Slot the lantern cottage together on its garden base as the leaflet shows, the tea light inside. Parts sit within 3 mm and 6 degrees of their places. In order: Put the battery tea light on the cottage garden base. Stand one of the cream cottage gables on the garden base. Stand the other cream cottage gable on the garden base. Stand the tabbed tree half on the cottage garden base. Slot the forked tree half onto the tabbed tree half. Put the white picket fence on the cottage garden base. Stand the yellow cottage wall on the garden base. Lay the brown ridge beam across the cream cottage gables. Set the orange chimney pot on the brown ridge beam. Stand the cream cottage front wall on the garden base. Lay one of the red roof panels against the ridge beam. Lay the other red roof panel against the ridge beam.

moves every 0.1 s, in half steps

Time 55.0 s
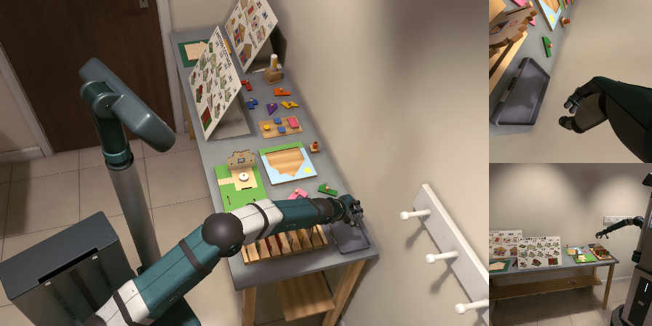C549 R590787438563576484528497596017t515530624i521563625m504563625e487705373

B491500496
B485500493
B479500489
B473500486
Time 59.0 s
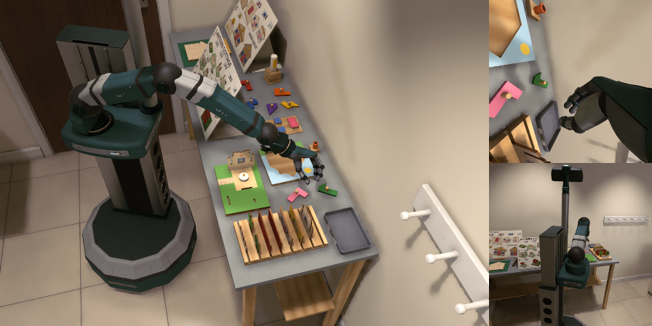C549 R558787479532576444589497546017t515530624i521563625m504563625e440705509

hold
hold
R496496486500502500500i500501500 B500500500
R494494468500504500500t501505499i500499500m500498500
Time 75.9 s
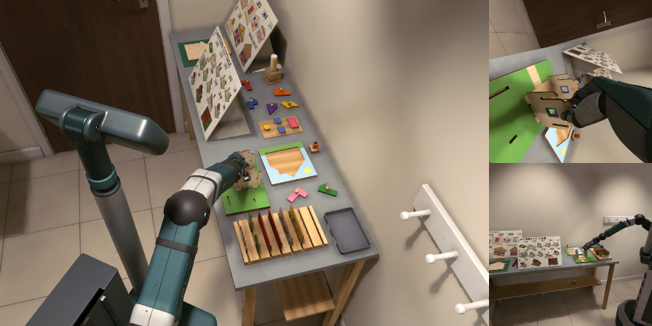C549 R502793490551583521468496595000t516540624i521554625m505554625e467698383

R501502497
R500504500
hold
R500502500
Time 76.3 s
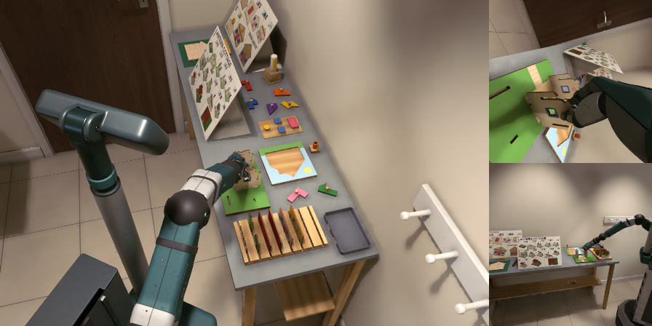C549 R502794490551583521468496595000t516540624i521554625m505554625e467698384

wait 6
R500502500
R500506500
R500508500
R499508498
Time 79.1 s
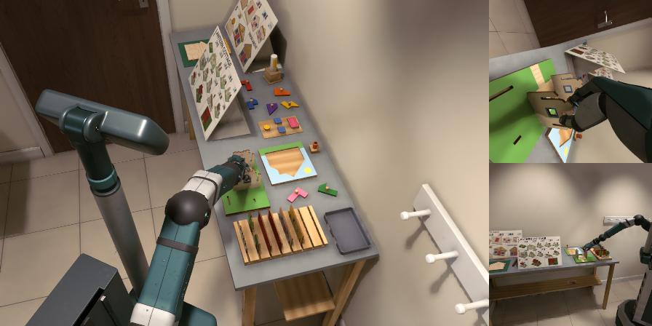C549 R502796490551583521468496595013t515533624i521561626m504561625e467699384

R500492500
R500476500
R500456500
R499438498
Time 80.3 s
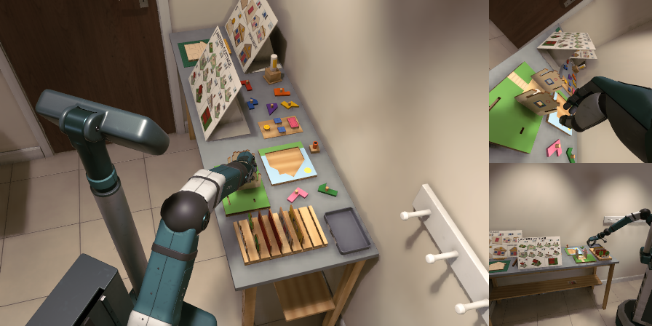C549 R506781478532593517501481598013t515533624i521561626m504561625e468686374

R518500461509526524500
R518500463511526524500
R518500461511526524500
R518498461511526524500
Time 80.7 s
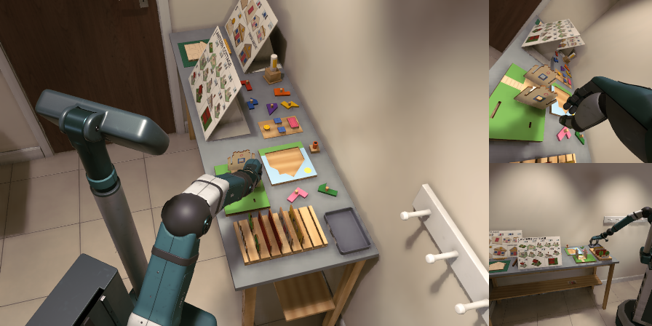C549 R509781471520596520524476594013t515533624i521561626m504561625e469682369

R518500461511526524500
R518502461511526524500
R518504463511526524500
R518510461511526524500
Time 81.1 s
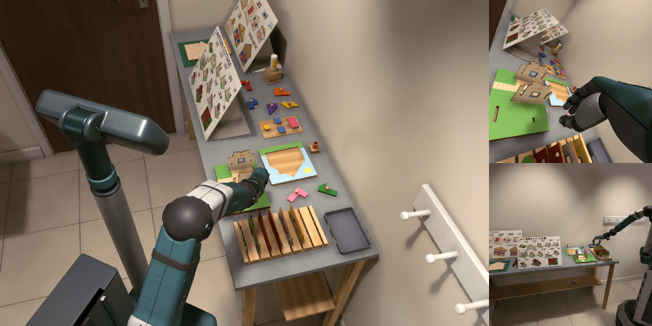C549 R512782463508597525545474585013t515533624i521561626m504561625e471679366

R518514461512526521500
R517516464511524519500
R514516469511522517500
R512514474507518514500
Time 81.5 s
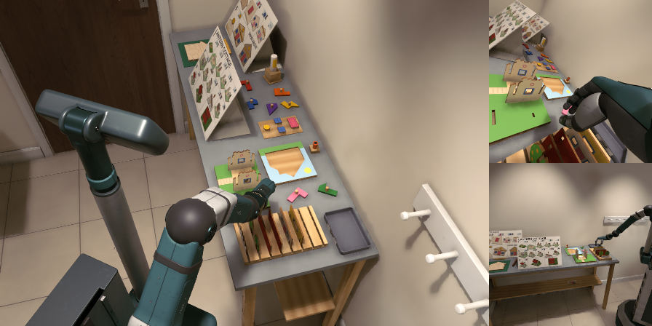C549 R515785457499595532563475574013t515533624i521561626m504561625e472678364

R508510480506512511500
R504506488503508508500
R504502494501504504500
hold
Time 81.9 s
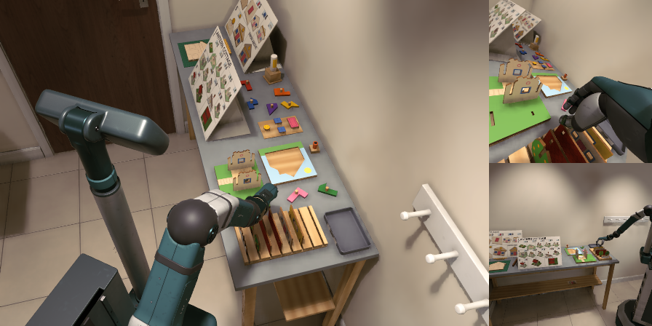C549 R516786455497594534567477570013t515533624i521561626m504561625e473678363

R501500497
R499500498
hold
B496500497
B484500491
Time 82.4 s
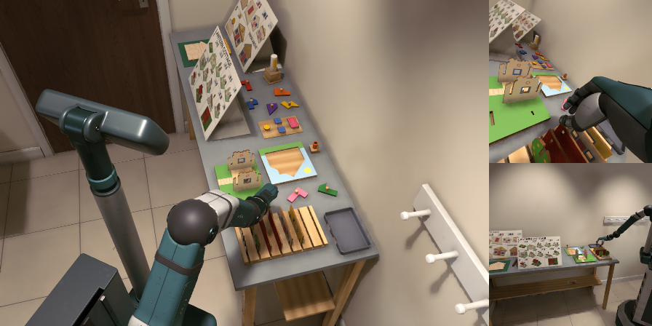C549 R516786454497594534567477570013t515533624i521561626m504561625e473678363

B467501482
B454501475
R498500501 B450501472
B453501474
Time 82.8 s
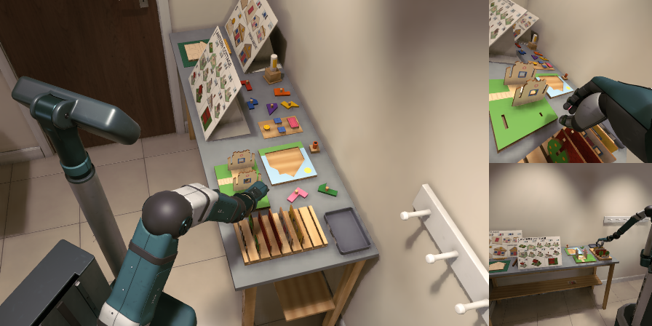C549 R507786457499594534572477565013t515533624i521561626m504561625e460678368

B464501479
R500500500 B480501489
hold
hold
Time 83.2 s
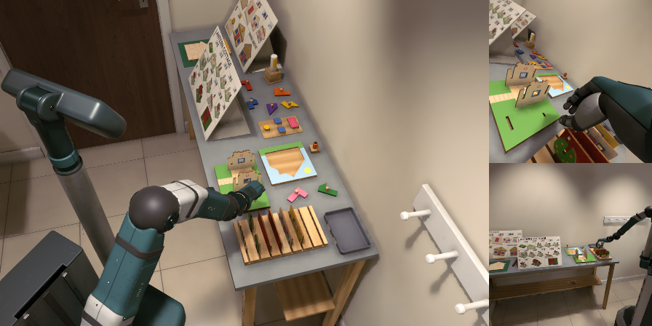C549 R505786457500594534574477563013t515533624i521561626m504561625e453678371

hold
hold
R499502494502504504500t500499500i500501500m500501500 B500500500
R504504485505508506500
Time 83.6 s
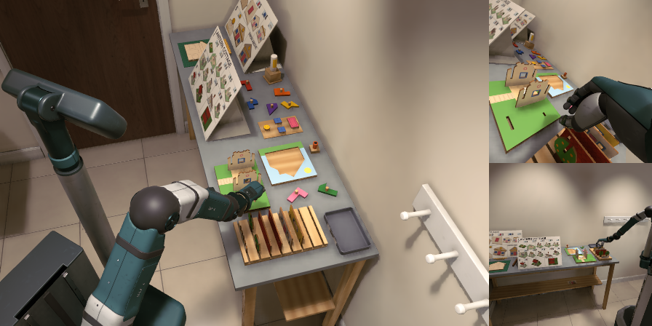C549 R505787457499594535575477562014t515532624i521561626m504561625e454678371

R504506476510514511500
R503508470512520516500
R505512464516524519500
R507514459517526521500
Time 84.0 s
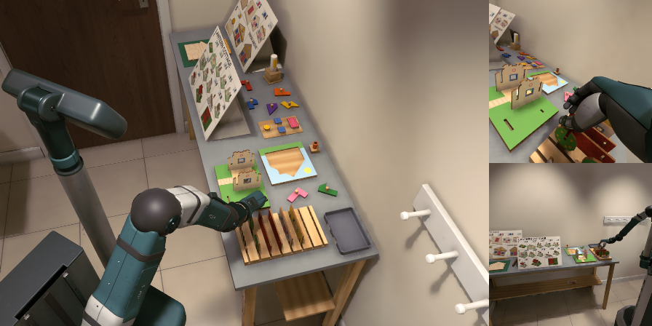C549 R506789451495589545586481548015t515532624i521561626m504561625e455677369

R506514457517526521500
R505512460517526521500
R504510467515522517500
R503508474511516513500
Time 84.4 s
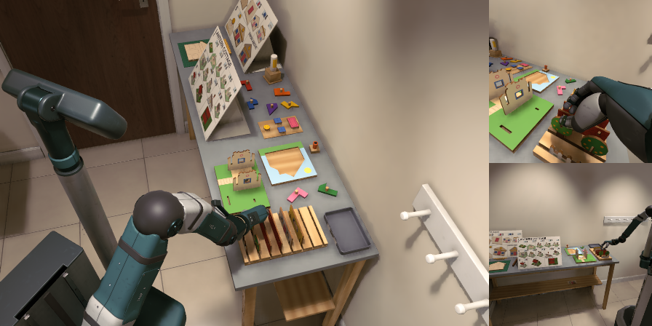C549 R506791443492583556595489530015t515532624i521561626m504561625e456677367

R503506483506510508500
R502504490504506505500
R502502495
hold
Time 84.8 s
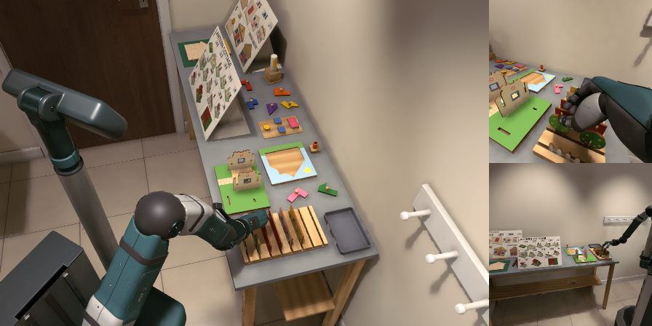C549 R507791442492581558596491526015t515532624i521561626m504561625e457677367

hold
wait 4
R500514500
R500528500
R500540500
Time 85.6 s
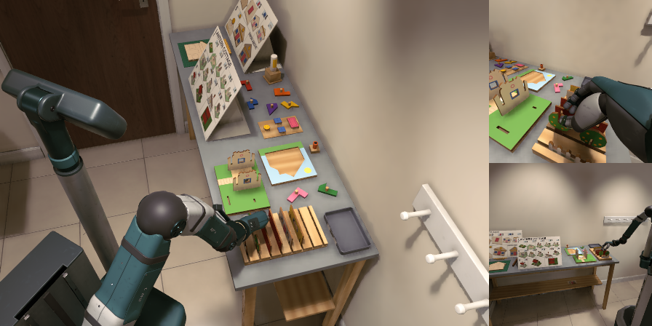C549 R507794442492581558596491527015t515532624i521561626m504561625e458679368

R500544500501502502500
R500536500
R502522499500500500500
R501510497
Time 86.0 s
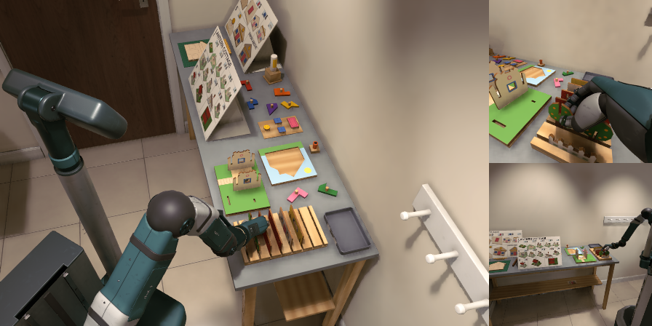C549 R507801442491581559596491526015t515532624i521561626m504561625e461683372

hold
hold
hold
Rt500505500i500494500m500495500
hold
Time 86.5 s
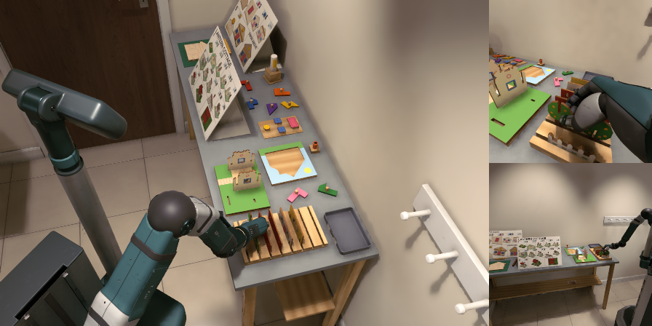C549 R507802442492581558596491526010t515534624i521559626m504559625e461684372

Rt500505500i500493499m500495500
Rt500504500i500493499m500495500
Rt500504500i500495500m500495500
Rt500499500i500501500m500495500
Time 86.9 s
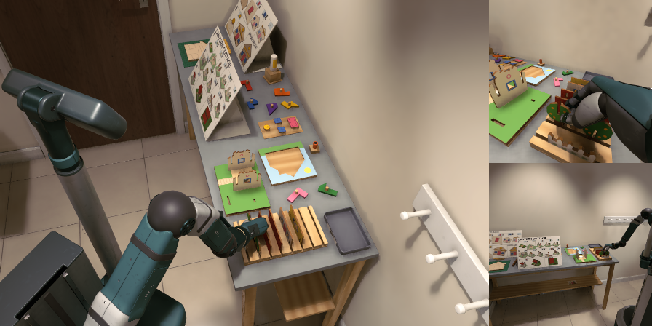C549 R507802442492581558596491526002t515536625i521553626m504554626e461684372

Rt501513495i499492496m500497498
Rt503527488i498484492m500494496
Rt505536481i498478488m500491493
Rt505533483
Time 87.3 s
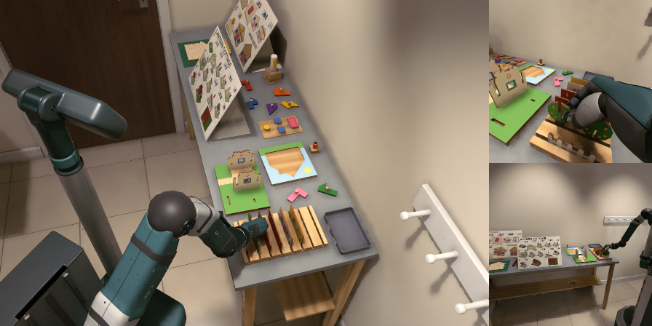C549 R507802442492581558596491526000t515539624i520553625m503553624e461684372

R498492501t505533483i500477488
R498480501m502490495
R498468501
R500458500
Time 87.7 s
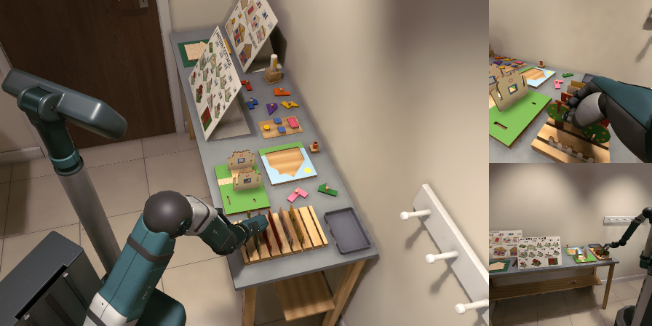C549 R507797442491581558596491526000t515539624i521552625m505554625e460681370

R500444500
R500426500
R499430512500498500500
R496456533500496500500
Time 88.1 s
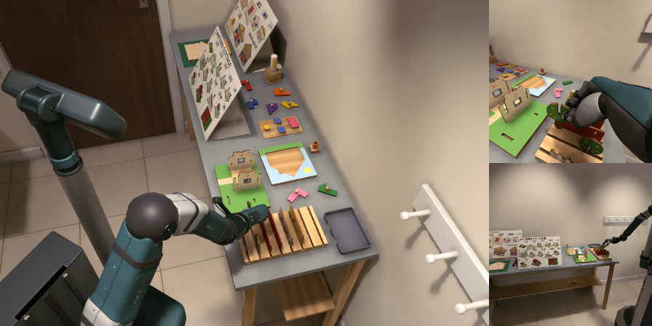C549 R507784443491581558596491527000t515539624i521552625m505554625e454674364

R496492546500494500500
R497518544500494500500
R498526532500496500500
R499522521
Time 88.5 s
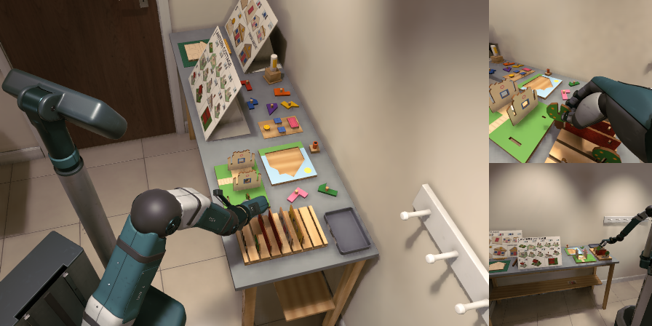C549 R506787451489581558595492530000t515539624i521552625m505554625e455677368

R498512510500498500500
R499504503
hold
R500500500
hold
Rt507532483i498479489m499488494
